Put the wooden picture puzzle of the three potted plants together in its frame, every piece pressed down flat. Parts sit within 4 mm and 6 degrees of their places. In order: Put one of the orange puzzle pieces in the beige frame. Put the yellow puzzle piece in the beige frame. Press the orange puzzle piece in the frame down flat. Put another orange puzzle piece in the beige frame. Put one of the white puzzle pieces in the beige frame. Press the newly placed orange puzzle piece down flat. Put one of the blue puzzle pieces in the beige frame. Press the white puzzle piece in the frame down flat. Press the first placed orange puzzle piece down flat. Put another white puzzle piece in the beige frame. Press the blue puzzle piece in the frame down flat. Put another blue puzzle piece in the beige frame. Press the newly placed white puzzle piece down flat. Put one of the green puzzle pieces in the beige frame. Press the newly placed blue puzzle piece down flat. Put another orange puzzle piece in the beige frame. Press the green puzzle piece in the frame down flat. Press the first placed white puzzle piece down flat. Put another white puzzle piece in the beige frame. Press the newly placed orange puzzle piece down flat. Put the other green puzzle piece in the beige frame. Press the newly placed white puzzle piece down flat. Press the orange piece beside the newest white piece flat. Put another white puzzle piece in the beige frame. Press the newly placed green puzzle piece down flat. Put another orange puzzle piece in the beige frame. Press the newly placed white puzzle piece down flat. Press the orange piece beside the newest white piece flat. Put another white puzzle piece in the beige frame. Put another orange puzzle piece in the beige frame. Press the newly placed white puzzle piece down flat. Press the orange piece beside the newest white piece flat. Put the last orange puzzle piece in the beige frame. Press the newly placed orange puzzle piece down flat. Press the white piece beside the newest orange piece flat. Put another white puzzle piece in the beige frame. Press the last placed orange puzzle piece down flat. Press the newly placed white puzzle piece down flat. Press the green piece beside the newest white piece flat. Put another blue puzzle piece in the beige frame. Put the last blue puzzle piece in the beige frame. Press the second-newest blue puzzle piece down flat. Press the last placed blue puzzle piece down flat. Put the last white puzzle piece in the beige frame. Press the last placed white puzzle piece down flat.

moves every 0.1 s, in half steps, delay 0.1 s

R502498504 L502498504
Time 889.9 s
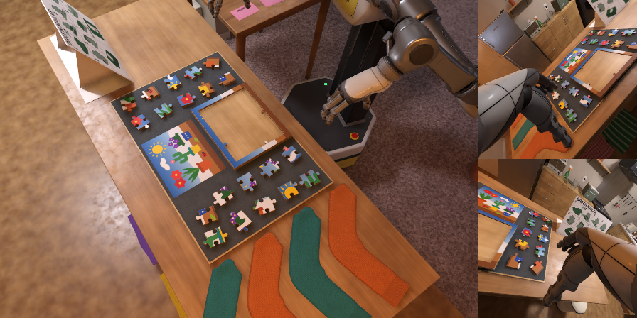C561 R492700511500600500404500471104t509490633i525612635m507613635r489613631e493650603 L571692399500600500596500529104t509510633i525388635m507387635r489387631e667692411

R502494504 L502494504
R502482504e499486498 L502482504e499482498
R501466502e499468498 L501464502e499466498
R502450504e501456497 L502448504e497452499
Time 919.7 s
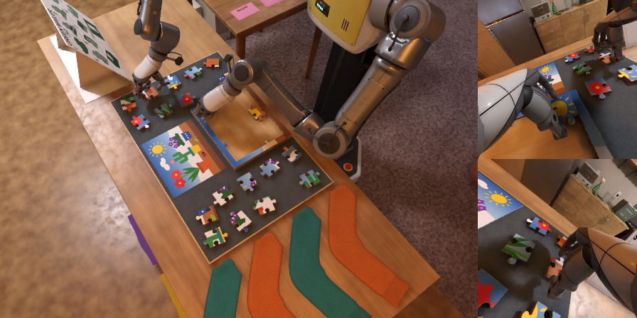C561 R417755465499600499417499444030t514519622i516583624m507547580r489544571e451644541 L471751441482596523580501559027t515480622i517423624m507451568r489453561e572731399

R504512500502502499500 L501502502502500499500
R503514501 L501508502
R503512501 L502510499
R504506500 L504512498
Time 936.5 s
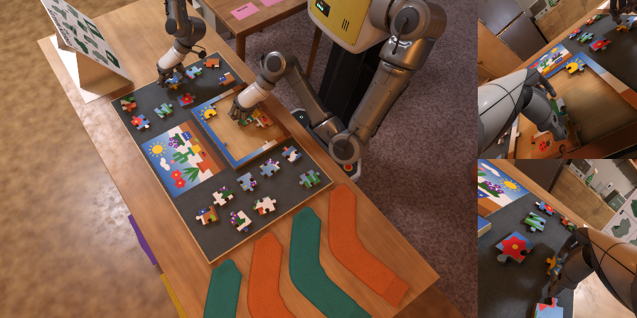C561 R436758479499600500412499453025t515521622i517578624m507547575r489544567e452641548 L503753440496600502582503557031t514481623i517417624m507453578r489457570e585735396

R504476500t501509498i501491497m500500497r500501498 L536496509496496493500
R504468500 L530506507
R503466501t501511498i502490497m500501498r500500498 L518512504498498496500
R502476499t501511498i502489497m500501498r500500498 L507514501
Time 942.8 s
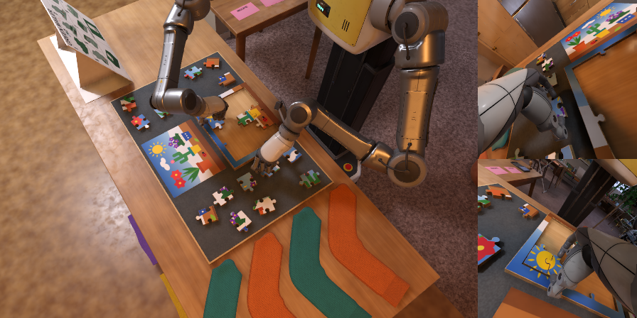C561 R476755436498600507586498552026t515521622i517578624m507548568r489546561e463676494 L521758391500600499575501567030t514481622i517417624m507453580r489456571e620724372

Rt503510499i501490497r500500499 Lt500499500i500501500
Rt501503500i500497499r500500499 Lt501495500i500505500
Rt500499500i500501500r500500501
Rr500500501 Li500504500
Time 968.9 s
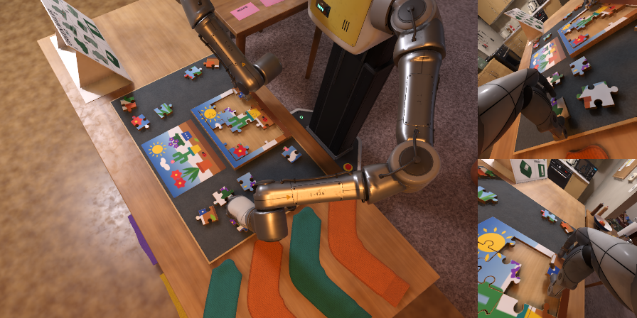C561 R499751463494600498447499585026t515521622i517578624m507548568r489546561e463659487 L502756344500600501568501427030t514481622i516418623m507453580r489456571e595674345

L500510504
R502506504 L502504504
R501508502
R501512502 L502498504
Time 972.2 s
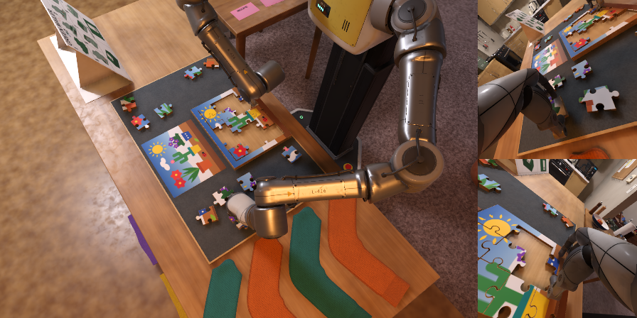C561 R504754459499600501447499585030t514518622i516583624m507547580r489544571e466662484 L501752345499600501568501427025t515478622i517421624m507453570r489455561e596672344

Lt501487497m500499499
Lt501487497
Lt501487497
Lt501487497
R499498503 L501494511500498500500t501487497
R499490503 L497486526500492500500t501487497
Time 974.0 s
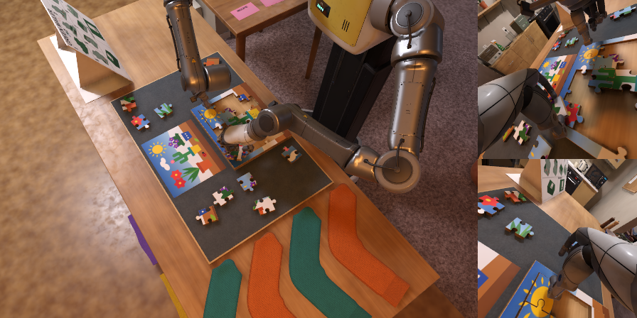C561 R460751453500600501442499581030t514518622i516583624m507547580r489544571e457651498 L495749404499600501600501491026t515478622i517422624m507451568r489453560e595696353

R389500489499494503500 L486502632500454500500e406588599
R409504492498494501500 L488500631497454499500
R434508493 L487500630497454499500
R458514496499496503500 L489500629497456499500
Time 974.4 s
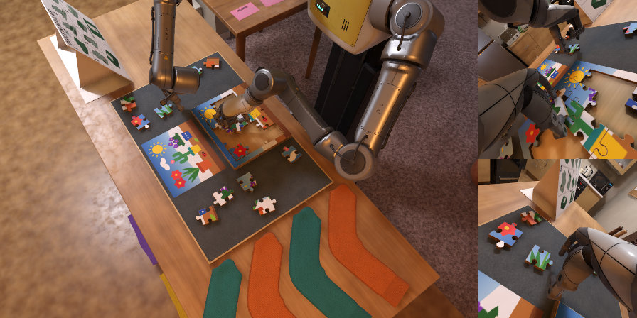C561 R437751450500600501439499579030t514518622i516583624m507547580r489544571e457652500 L492749431499600501597501523026t515478622i517422624m507451568r489453560e578714372

R479516497 L491500621497460499500e421546633
R495516498 L492500600497466499500e437528615
R502510499 L495502574497474499500e455516590
R504504500 L499504547500484500500e475510557
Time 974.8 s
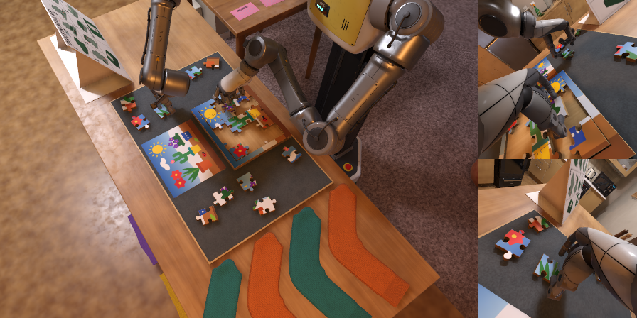C561 R430754450500600501437499578030t514518622i516583624m507547580r489544571e457655499 L490749454498600500587501549026t515478622i517422624m507451568r489453560e562725398

L502508526500492500500
L502508508500496500500
L503506501
hold
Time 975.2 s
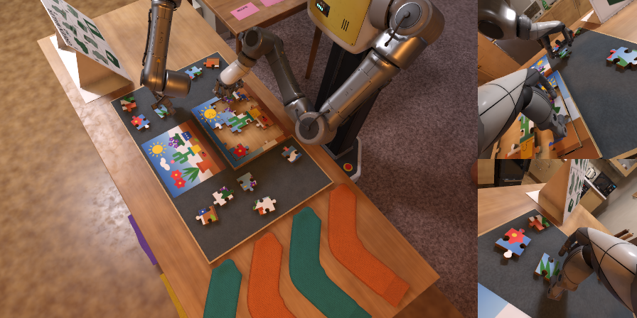C561 R431755450499600501437499578030t514518622i516583624m507547580r489544571e457655499 L489751461499600499583501556026t515478622i517421624m507451568r489453560e559726406

L502500499
hold
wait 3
R504498498 L504498498
R505498497
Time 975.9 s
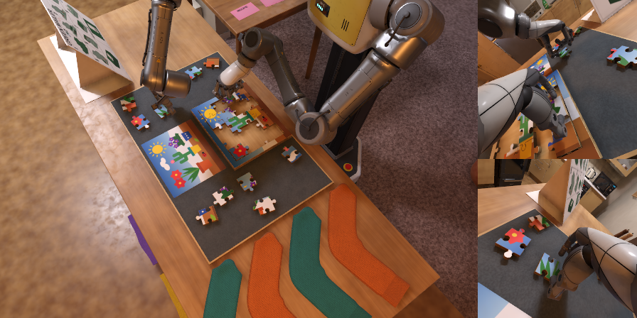C561 R431755450499600501437499578030t514518622i516583624m507547580r489544571e457655499 L489751461499600499583501556026t515478622i517421624m507451568r489453560e559727406

L504500498
hold
hold
R503504501
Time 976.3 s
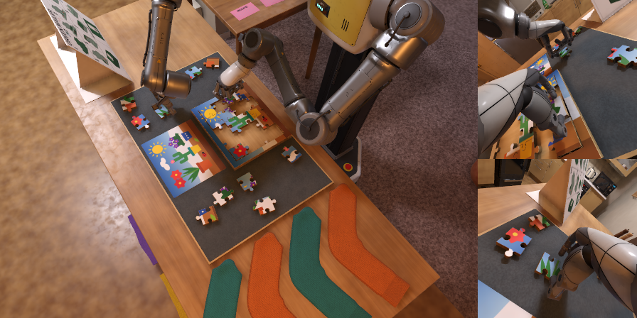C561 R431755450499600501437499578030t514518622i516583624m507547580r489544571e457655499 L489751460499600499583501556026t515478622i517421624m507451568r489453560e559727406

R503512501 L504500500501500502500
R503514501 L504504498
R503510501 L502510499
L503508501
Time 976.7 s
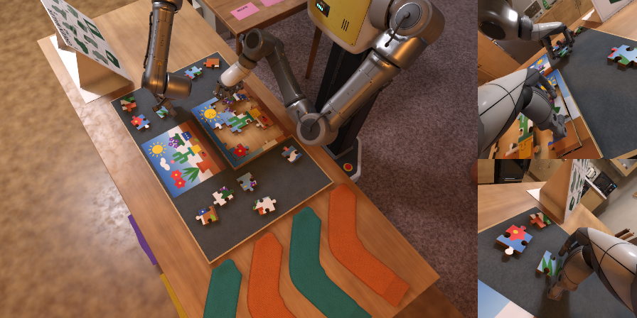C561 R431758450499600501437499578030t514518622i516583624m507547580r489544571e458657498 L489752460498600500583502556026t515478622i517421624m507451568r489453560e560727406

R503500501 L503506501
hold
hold
hold
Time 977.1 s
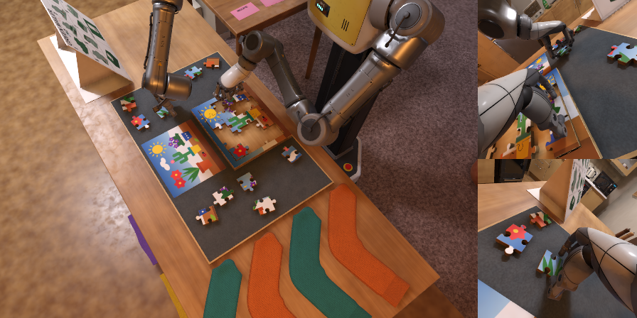C561 R431758450499600501437499578030t514518622i516583624m507547580r489544571e458657498 L489754460498600500583502556026t515478622i517421624m507451568r489453560e561727406

Rt501503500i501496500 Lt501494499i501507498
Rt501505500i501495500 Lt500501500i500501500
Li500499500
Rt500498500i500499499 Lt500501500
Rt500502500i501495499 Lt500502500i500497500m500501502r500501502
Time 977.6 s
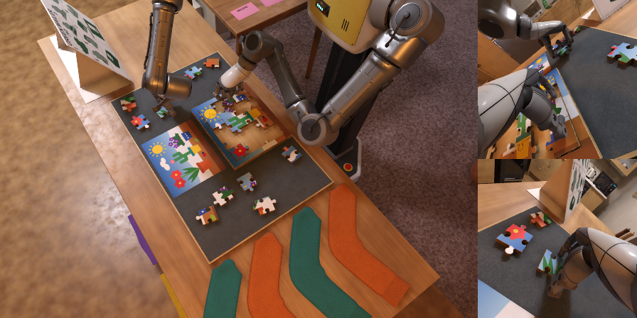C561 R431758450499600501437499578025t515522622i517579624m507547580r489544571e458657498 L489754460498600500583502556027t515479622i517421624m507451568r489453560e561727406

Rm500500498r500500498 Li500496500m500501506r500502505
Rt500504499i500495499m500500497r500500497 Li499497500m500502508r500501506
Rt500505499i500494499m500500497r500500497 Lm500501508r500501506
R502498499t500506499m500500497r500501497 L504494500m500500506r500501505
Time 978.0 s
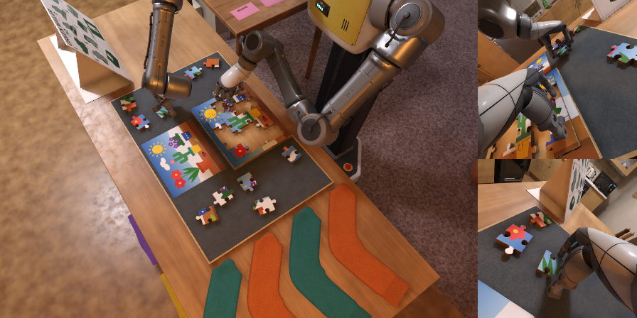C561 R431758450499600501437499578026t515520622i517578623m507547577r489544569e458657498 L489754460498600500583502556029t515481622i517417624m507453575r489455566e561727406

R502496499t500507498i501493498m500500497 L508488503r500502504
R502488499t500508499i501492498r500501498 L518488504
R503476501t500509498i501491497m500501498r500501498 L531492509499498498500m500500501
R504466500t501510498i502490497m500501498r500501497 L533500508498496496500
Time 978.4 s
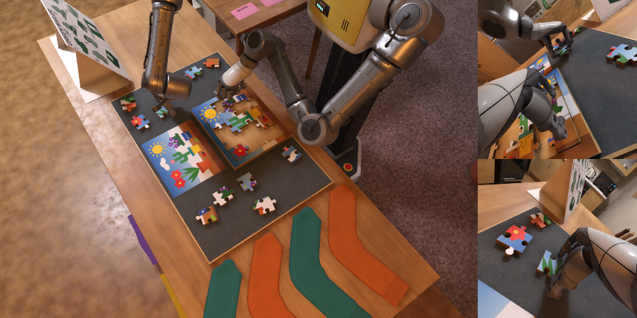C561 R431757450499600501437499578025t515521622i517578624m507547574r489545566e458657498 L491752461498600500583502556030t515481622i516417624m507453579r489457571e561728406

R503458501t501511498m500501497 L522508509
R503464501t501511498i502489497r500500498 L511514504
R502480499500502500500t501512497i502488496m500500498r500500498 L504512500
Rt501513497i501487495m500500498 L502508499
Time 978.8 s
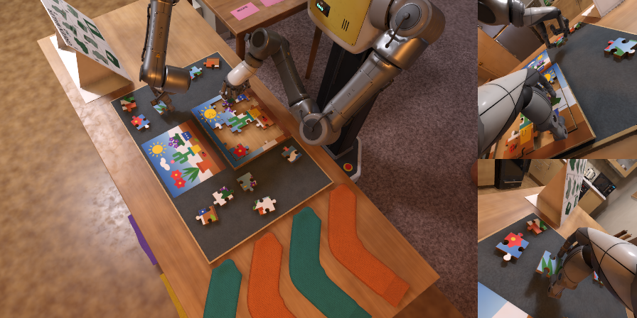C561 R431750450499600501437499578026t515521622i518578624m507548571r489546563e457652500 L495754462500600499582501558030t515481622i516417624m507453580r489457571e563730408

Rt501513497r500501498 L502502499
Rt501513497m500501498
Rt501513498i502487496
R501498502t501513498
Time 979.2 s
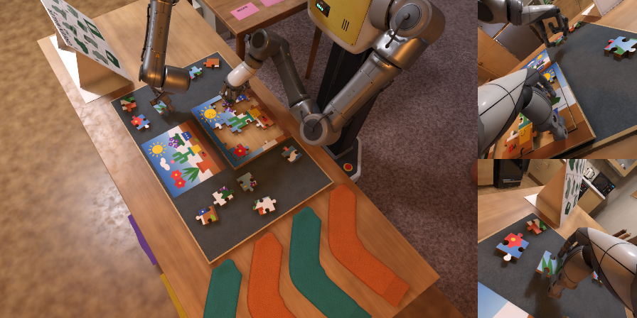C561 R431750450499600501438499578026t515521622i517578624m507549568r489547560e457652500 L495754462500600499582501558030t514481622i516417623m507453580r489457571e563730407

Rt501513497
Rt501513497
R501498502t501513497
Rt501513497
Rt501513497
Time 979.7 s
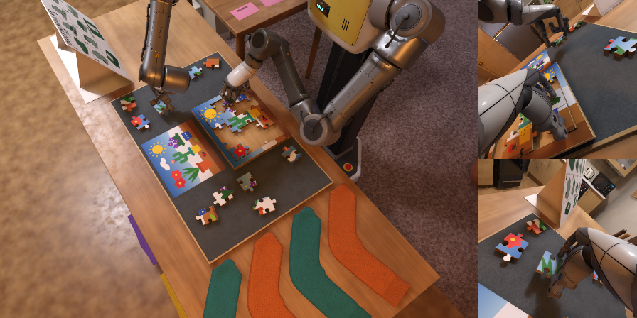C561 R431750450499600501438499578026t515521623i517578624m507549568r489547560e457652500 L495754462500600499582501558030t514481622i516417623m507453580r489457571e563730407

Rt501513497
Rt501513497
Rt501513497
Rt501513497 L502492499
Rt501513497 L503484496500502500500t500501500e493492490
Rt501513497 L507480483500508500500e500486469
Rt501513497 L512482462500518500500t500500499e513482442
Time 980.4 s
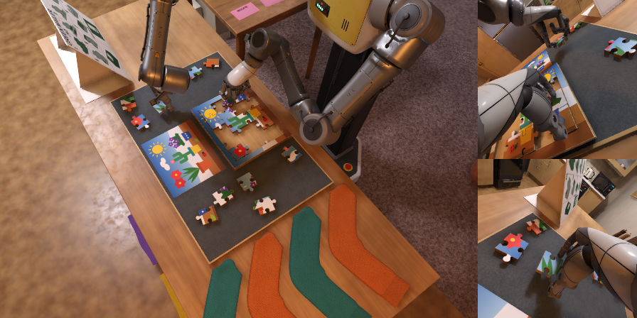C561 R431750450499600501438499578026t515521623i517578624m507549568r489547560e457652500 L495753462500600499582501557030t514481622i516417624m507453580r489457571e563729407

Rt501513497 L520488432500532500500t500499500e537474401
Rt501513497 L524494405500546500500e562460366
Rt501513497 L531496384502556499500e588438342
R505496497500498500500t501513497 L535498373502562499500e608416336
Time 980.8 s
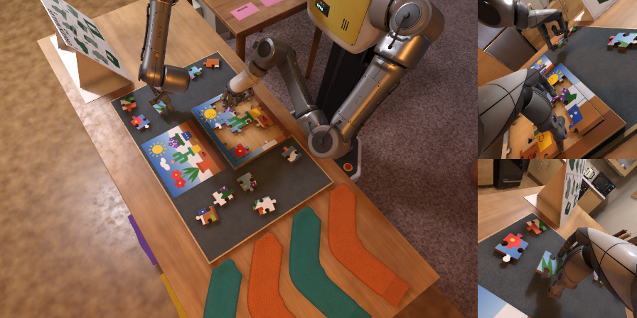C561 R431750450499600500438499578026t515521623i517578624m507549568r489547560e457652500 L498751450500600499592501539030t515481622i516417624m507453580r489457571e569724389

R521494492497490504500t501513497 L536498368503564501500e619394344
R539490485494480505500t501513497 L536498368503564501500
R569492472493466508500t501513497 L536496368502566499500
R591494459492452506500t501513497 L535496368502566499500
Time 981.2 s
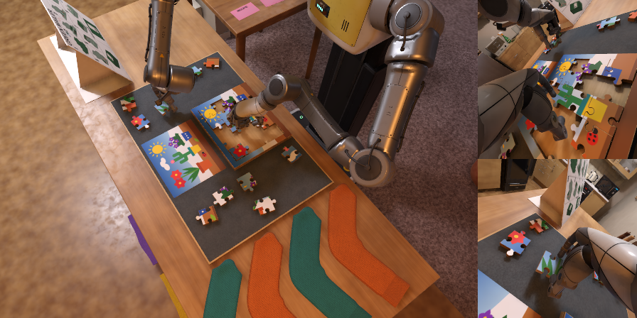C561 R434749448497600499433499574026t515521623i517578624m507549568r489547560e457650500 L505751424500600499600500496030t515481622i516417624m507453580r489457571e592705359

R612498446494440505500t501513497 L534496367503564501500
R617498443495436503500t501513497 L533498369503562501500
R608500448498442501500t501513497 L528496385503554501500
R592498456499450498500t501513497 L521494400502546499500
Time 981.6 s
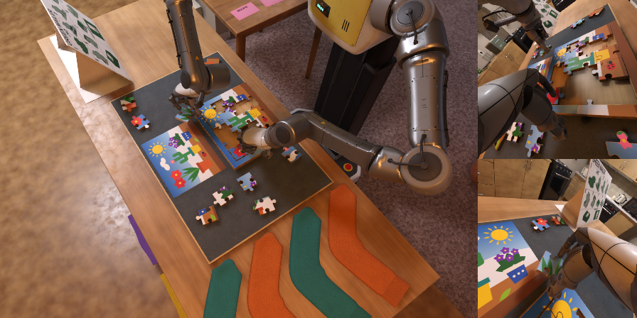C561 R455749437495600492410499543026t515521623i517578624m507549568r489547560e460645493 L512751397500600499588500452030t515481622i516417624m507453580r489457571e607675344

R581500461499454498500t501513497 L519496408501540497500
R585498460497452499500t501513497 L519496408499542498500e492460497
R594498455500448500500t501513497 L522494406499548498500e507520501
R606498449500444500500t501513497 L528496408502550499500
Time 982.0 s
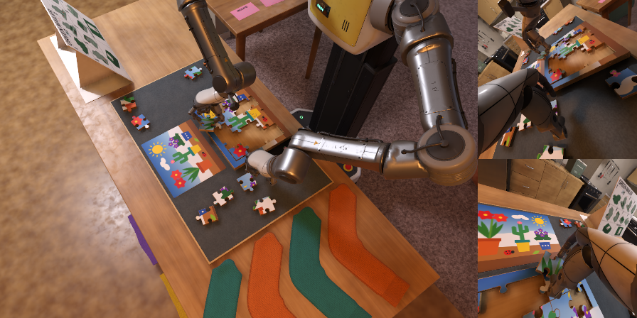C561 R473749428498600491400499509026t515521623i517578624m507549568r489547560e464643485 L516751377499600499569500427030t515481622i516417624m507453580r489457571e606655341

R614498443500438500500t501513497 L524500414504544498500t500501500
R610498447499438498500t501513497 L518508433501536497500
R592498456499448498500t501513497 L509514460501524497500
R567500469497462499500t501513497 L505518479499514498500
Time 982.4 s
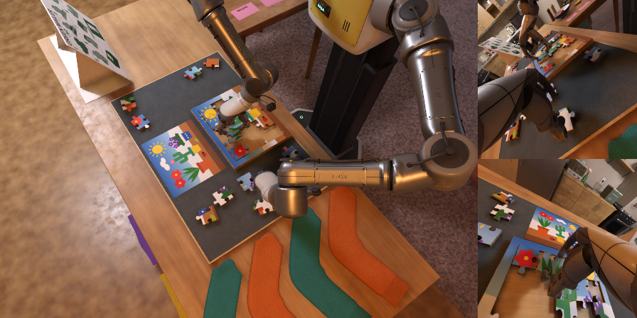C561 R496749416502600492406499467026t515521623i517578624m507549568r489547560e472642474 L521752359499600501543501410030t514481622i516417624m507453580r489457571e607662341

R545502482497476499500t501513497 L504516494
R527506491499486498500t501513497 L502510499
R512508496499494498500t501513497
R503506501t501513497
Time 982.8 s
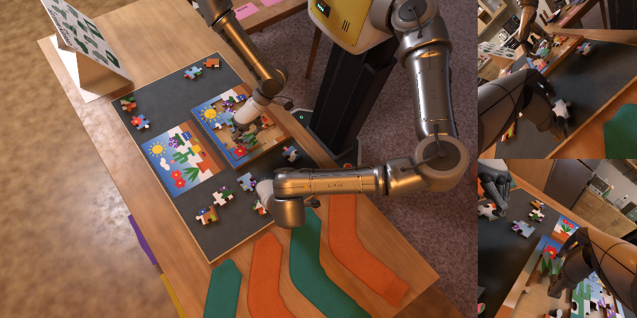C561 R506750411504600492414499449026t515521623i517578624m507549568r489547560e476642469 L522755356499600501538501407030t514481622i516417624m507453580r489457571e605664342

R499502503t501513497
Rt501513497
Rt500513497
Rt500513497
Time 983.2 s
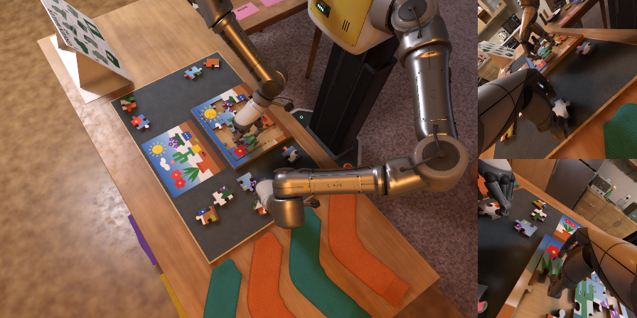C561 R506751411504600492414499448026t515521623i517577624m507549568r489547560e476643469 L522755356500600501538501407030t514481622i516417624m507453580r489457571e605665342

Rt500513497
Rt500513497
R500498504t500513497 L498498505
Rt500513497
Rt500513497
Rt500513497
Rt500513497
Rt500513497 L502498504
R502500504t500513497 L502504504
R504502503498500501500t500513497 L504510504
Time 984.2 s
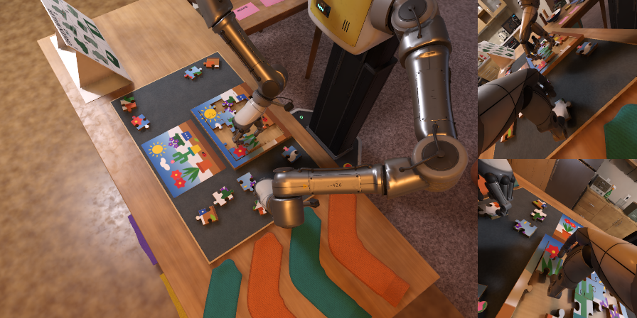C561 R506751411504600492414499448026t515521623i517577624m507549568r489547560e476643469 L521755357500600501538501407030t514481622i516417624m507453580r489457571e604665342

Rt500513497 L504512503
R501502502t500513497 L502510504
R499504503t500513497 L501506502
R500508504t500513497
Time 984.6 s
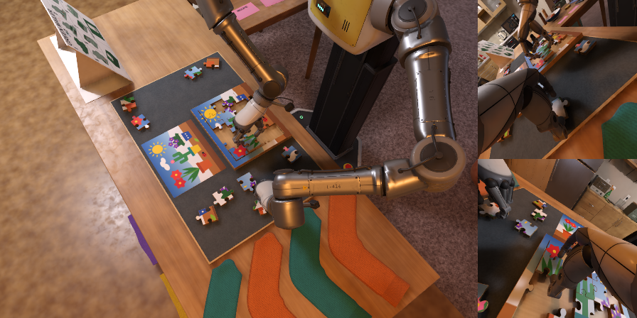C561 R507751411504600491414499448026t515521623i517577624m507549568r489547560e476644469 L522758357500600501538501407030t514481622i516417624m507453580r489457571e604666342

R500508504t500513497
R502506504t500513497
R501502502t500513497
Rt500513497
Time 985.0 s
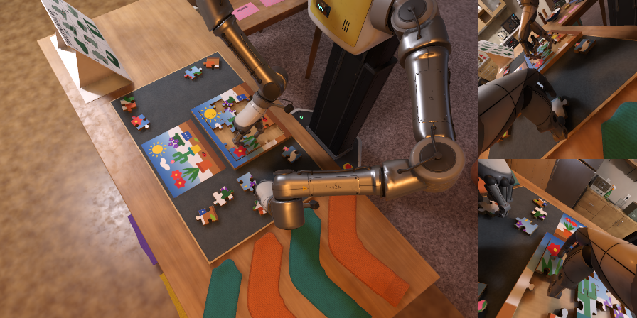C561 R507753411504600491414499448026t515521623i517577624m507549568r489547560e476645469 L522758357500600501538501407030t514481622i516417624m507453580r489457571e604666342

Rt500513497
Rt500513497
Rt501511498i502489497 Lt500499500i500501500
Rt500504499i501496499 Lt501495500i501505500
Rt500499500i500501500
Li501505500
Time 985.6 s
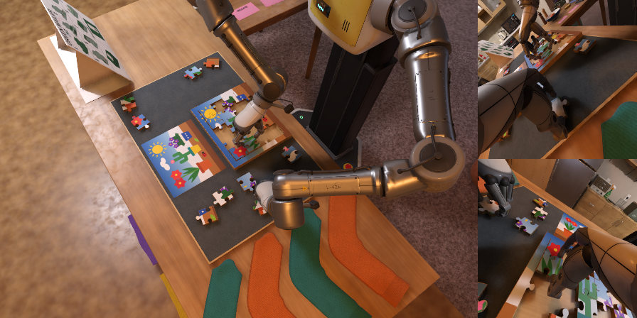C561 R507753411504600491414499448026t515521623i517577624m507549568r489547560e476646469 L522758357500600501538501407028t515480622i517419624m507453580r489457571e604666342

Rt500498500 Lt500501500i500502499
Rt499497501i499504500m500499504r500499503 Lt500498499i501505498m500500498r500500499
Rt500498500m500498507r500499506 Lt500497499m500500497r500499497
Rt500500499m500498508r500499506 Lt500494499i500505499m500500497r500500497
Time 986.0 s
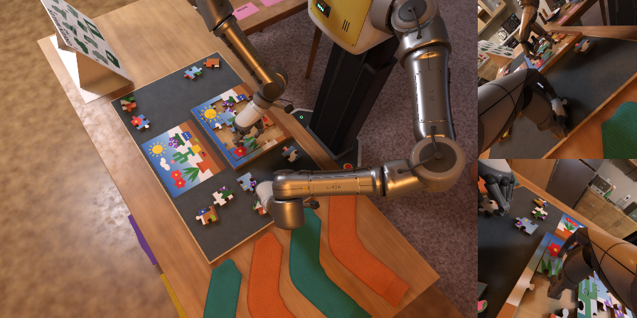C561 R507753411504600491414499448029t514519623i517579624m507548569r489546561e476646469 L522758357500600501538501407026t515479622i517422623m507453579r489457571e604666342

Ri500501500m500500506r500499506 Lt500493499i500506499m500500497r500500497
R504492504m500500505r500498505 L500494504t501492499i501507499m500500497r500500497
R510488506 L500492504t501491498i501508498m500500497
R524488508509500504500m500500502 L499484503t501491498i502509497m500500497r500499498
